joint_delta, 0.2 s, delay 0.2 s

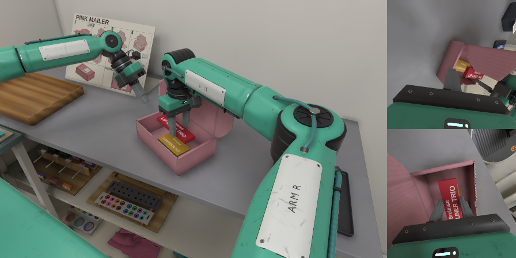R joints 95 0 -93 70 -84 90 0, 614 113 949, -1 -1 -100, -94 33 0, 38. L joints 88 54 -86 81 120 -74 22, 669 292 963, 3 -59 -80, -3 -81 59, 0. Torso joints 571. Base. Camera 99 -220 1423, 69 38 -61, 51 -86 4

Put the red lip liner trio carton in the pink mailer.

R452481470474464454492493 L500500500501500500500501
